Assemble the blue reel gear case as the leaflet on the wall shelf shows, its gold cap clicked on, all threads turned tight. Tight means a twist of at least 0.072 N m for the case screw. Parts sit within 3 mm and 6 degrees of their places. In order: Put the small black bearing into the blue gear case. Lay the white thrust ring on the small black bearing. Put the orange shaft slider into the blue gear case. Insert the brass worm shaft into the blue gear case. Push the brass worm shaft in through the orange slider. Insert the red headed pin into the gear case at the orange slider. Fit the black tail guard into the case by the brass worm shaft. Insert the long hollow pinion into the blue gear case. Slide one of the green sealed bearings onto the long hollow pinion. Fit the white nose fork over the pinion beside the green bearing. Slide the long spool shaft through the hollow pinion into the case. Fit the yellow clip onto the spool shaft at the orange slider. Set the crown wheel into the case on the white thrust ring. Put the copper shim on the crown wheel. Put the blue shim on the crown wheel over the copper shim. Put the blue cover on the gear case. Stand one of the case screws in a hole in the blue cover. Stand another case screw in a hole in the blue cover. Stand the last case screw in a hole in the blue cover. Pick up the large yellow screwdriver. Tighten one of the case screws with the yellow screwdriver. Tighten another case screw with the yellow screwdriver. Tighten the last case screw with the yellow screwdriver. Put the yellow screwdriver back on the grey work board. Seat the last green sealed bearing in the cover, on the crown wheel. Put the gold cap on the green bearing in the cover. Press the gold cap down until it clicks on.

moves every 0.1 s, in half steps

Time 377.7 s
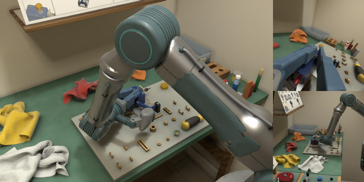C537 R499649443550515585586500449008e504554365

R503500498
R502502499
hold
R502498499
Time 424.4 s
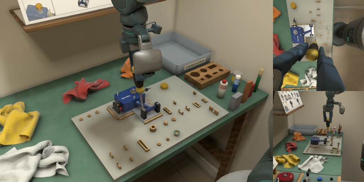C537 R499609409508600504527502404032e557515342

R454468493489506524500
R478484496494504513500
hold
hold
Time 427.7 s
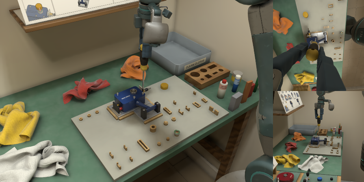C537 R507610442498600497518498402032e553522363

R501502496
R500502498
R500502498
R500502498
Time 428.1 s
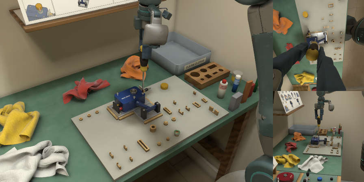C537 R507611442498600497518498402032e553522363

R501500496
R501500496
R500500498
R500502498
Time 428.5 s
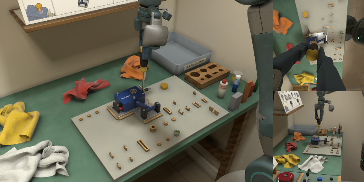C537 R507611442498600498518498402032e553522363

hold
R500498498
hold
hold
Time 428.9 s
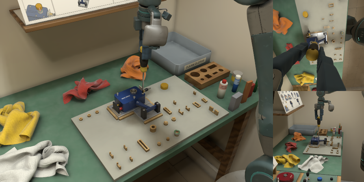C537 R507612442498600498518498402032e553522363

R501498496
hold
hold
R501500496500504500500
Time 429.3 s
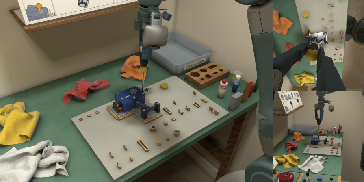C537 R507612442498600498518498402032e553522363

R499502496500506500500
R499502496500506500500
R500502498
hold
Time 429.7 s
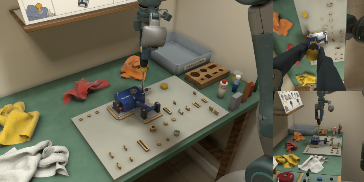C537 R507612442498600498515499401032e553522363

hold
R495504495498526500500
R491504495498554500500
R486506495500580500500
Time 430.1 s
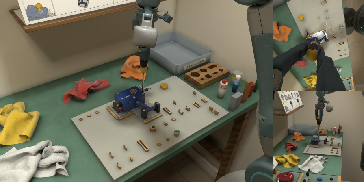C537 R505612442498600499489499401032e553522363

R486504497500596502500
R486502501498604502500
R486502503499606503500
R487502506499606503500
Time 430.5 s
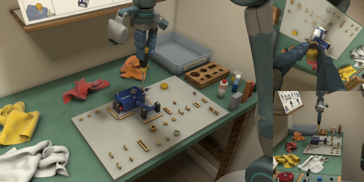C537 R503612442498600500431499428032e551523363

R489502505500604503500
R493502507499590502500
R494502504499570502500
R498502501499540502500
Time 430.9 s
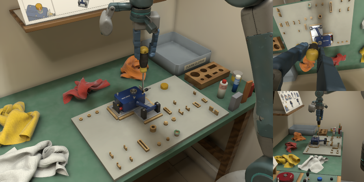C537 R501612444499600502401499488032e550524364

hold
hold
hold
R500494496500496502500
R503486494500486502500
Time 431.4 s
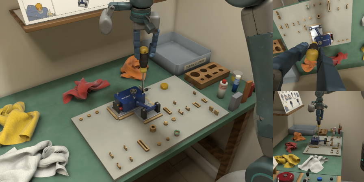C537 R501612444499600502401499489032e550523364

R503486492500464502500
R505492491500442500500
R510496490500420498500
R512496490500402500500
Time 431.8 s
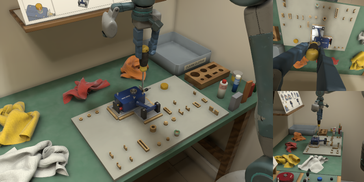C537 R502610443497600501412498452032e551523363

R515496490500394500500
R516498493500392500500
R517498496500392500500
R516498501500392500500
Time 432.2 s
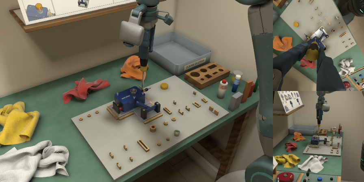C537 R505610442496600499472498404032e553522362

R515496502502392499500
R514498505502390498500
R513496507502390498500
R512498510500392500500
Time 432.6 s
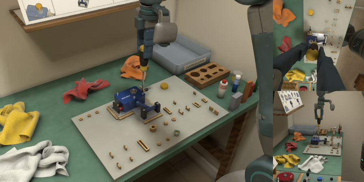C537 R508610443499600497549498413032e553523364

R509496512500392500500
R505498512501390498500
R500498513503390500500
R497496513503394501500
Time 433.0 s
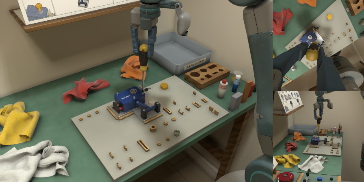C537 R509611446501600496593498465032e552524367

R499496511502410499500
R496498506502430500500
R498498502500460500500
R500500498
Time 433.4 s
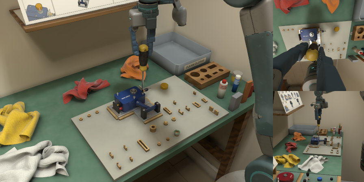C537 R508610448502600498597498525032e551525368

R500504498500502500500
R501508496500506500500
R501506496
hold
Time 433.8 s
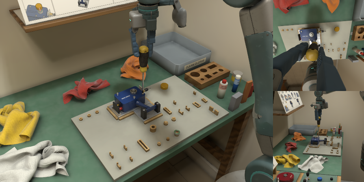C537 R508612448502600498597498523032e551525368

hold
R502502492500528502500
R505502489500556502500
R503502484500584502500
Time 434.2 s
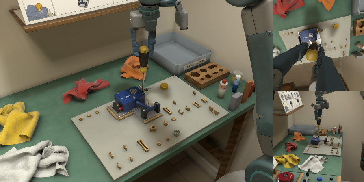C537 R509612447501600498600499504032e552524367

R501502482498600500500
R496502482498610500500
R494502483498612501500
R493502483498610501500
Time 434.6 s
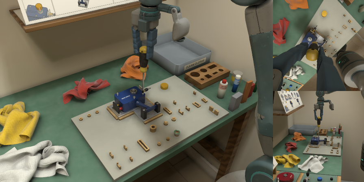C537 R509612444500600497576498435032e553523365

R490502485498610501500
R487502487499612502500
R485502490499612502500
R486502492499610502500
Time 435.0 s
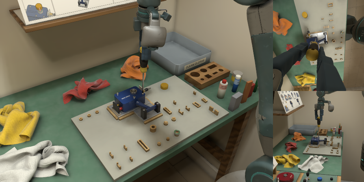C537 R506612442498600498506498400032e553522363

R484502497500610502500
R484502500500612502500
R486502503499612503500
R487502506499610503500
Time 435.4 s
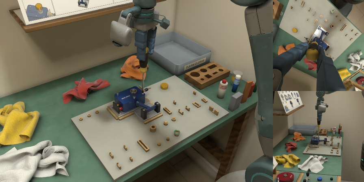C537 R503612442498600500432499426032e551523363

R490502507500608503500
R492502507500594503500
R496502505501574503500
R498502501499542502500
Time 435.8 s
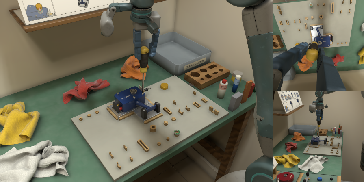C537 R501612444498600502401499484032e550523364

hold
hold
hold
R500494496500496502500
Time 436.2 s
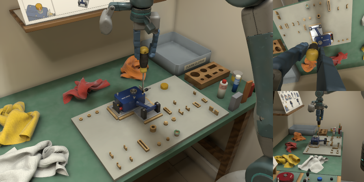C537 R501612444498600502401499490032e550523364

R502488496500486500500
R505486492500466500500
R505492491500444500500
R508496490500418500500
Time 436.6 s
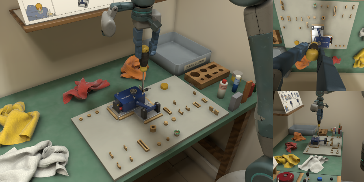C537 R502611443498600502408498460032e551523363

R512496489500400500500
R516496491500394500500
R518496491500392500500
R517498496500392500500
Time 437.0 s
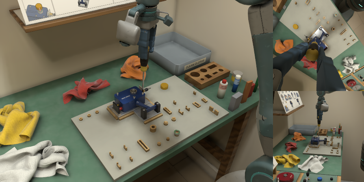C537 R505610442496600499463498407032e553522362

R515498499499392498500
R516498504501392498500
R514498505502390498500
R513496507500390500500
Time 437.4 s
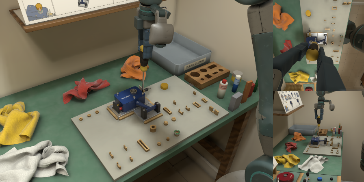C537 R507611443498600497531498405032e553522363

R512496510500392500500
R507498513502392501500
R505498512503390500500
R503498513502390499500
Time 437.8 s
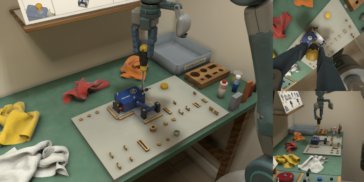C537 R509611446501600497593498465032e553524366

R500496513502394499500
R496496509502410499500
R496496506502430500500
R498498502500460500500
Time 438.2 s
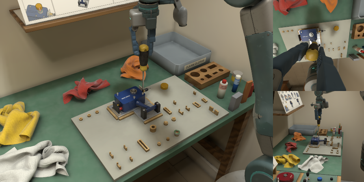C537 R509610448503600498597498523032e551525368

R500500500500486502500
R500506498500502502500
R501508496500506500500
R501506496
